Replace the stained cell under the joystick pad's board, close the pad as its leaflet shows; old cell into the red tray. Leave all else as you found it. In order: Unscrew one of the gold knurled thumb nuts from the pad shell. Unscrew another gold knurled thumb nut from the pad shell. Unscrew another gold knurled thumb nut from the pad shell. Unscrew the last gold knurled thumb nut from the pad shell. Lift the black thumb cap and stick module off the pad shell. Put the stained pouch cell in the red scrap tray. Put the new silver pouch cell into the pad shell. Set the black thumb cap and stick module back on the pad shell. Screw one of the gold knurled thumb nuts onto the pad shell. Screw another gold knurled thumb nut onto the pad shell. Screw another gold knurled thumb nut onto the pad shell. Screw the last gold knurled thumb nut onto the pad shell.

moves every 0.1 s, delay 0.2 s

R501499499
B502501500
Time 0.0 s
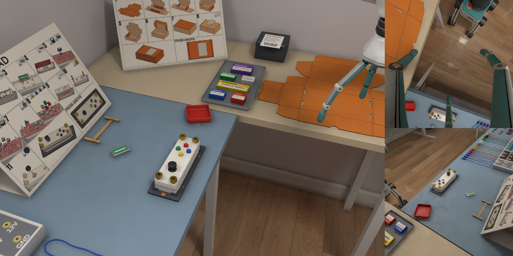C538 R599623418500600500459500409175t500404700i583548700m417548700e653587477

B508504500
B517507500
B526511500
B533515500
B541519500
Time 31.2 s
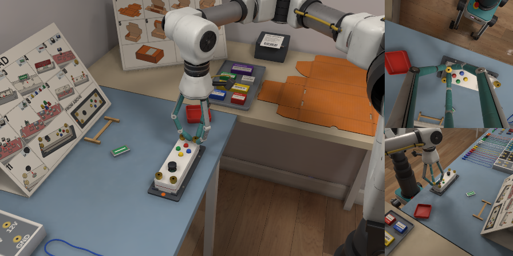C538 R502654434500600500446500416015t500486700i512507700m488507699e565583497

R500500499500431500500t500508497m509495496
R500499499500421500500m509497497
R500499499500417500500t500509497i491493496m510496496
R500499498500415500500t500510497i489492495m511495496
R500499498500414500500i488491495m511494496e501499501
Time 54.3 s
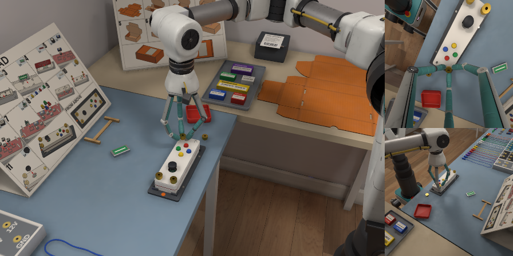C538 R493654438500600500416500555019t500484699i513509699m487508699e561582495

R501498499500585500500t500499500i502501500
R501498499500585500500t500498501
R501499499500585500500m499501500e502499501
R500499499500586500500
R500499499500586500500i501500501
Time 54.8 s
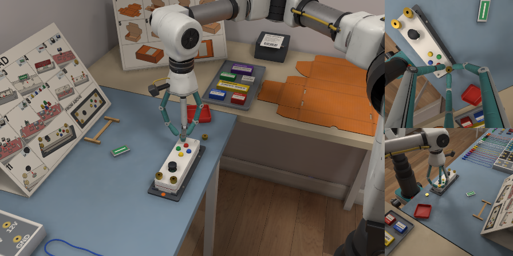C538 R493653438500600500512500599023t500482700i515509699m485509699e561581495

R501498499500586500500
R501498499500585500500e500499500
R501498498500585500500m499500500
R500499498500585500500
R500499499500586500500
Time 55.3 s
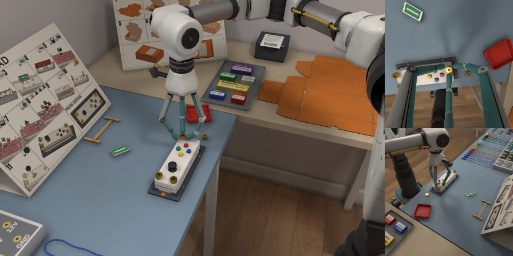C538 R493653438500600500595500532025t500481700i516510700m484510699e561581495

R500499499500586500500e502499501
R501498499500585500500
R501498499500585500500
R501499499500585499500
R500499499500586499500
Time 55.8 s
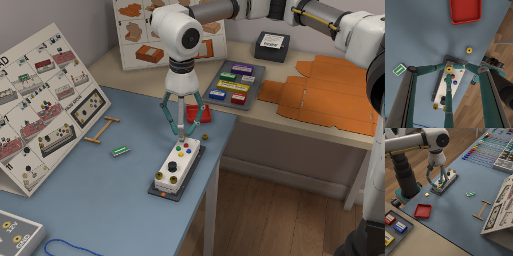C538 R493653438499600500570500429025t500481700i516510700m483510699e561580495

R500500499500586499500e500500500
R500500498500585500500
R501501498500581500500t500504500i497498500m502499501
R501501498500562500500t500506500i495497500m504498501
R501502499500539500500t500506500m504498500
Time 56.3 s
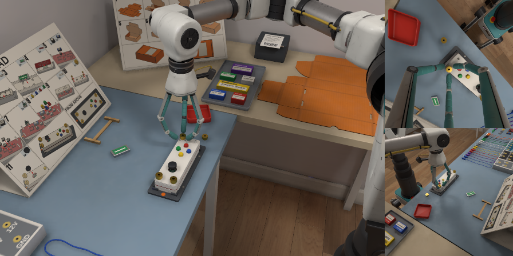C538 R493654438500600500458500409022t500484700i515509700m484509700e561580495

Rt500501500i496498500m505497500
Rt500505498i495497498m505497498
Rt500508497i491495496m509495496
hold
Rt500509497i490495496m509495496
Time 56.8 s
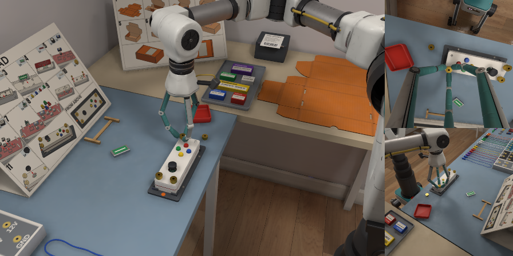C538 R493654438500600500438500422013t500487699i511506699m489507699e561581495

Rm508495497
R500499498500496500500
R500499498500475500500
R500499498500451500500e501499501
R500499498500431500500
R500499498500420500500t500510497i491492496m511496496
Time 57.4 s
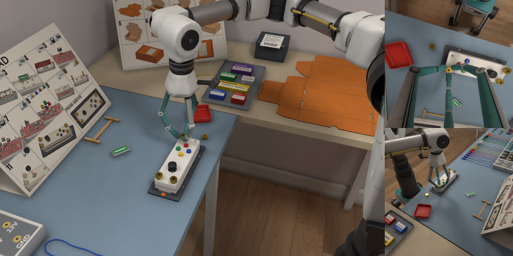C538 R493654438500600500453500412013t500487699i510507699m488505699e561581495

R500499498500416500500t500509498i492492497m511498497
R500499498500415501500t500510497i491491496m513497496
R501499498500415501500t500511496i489490495m514496495e502500501
R501499499500415501500t500512496i487490495
R501499499500414500500
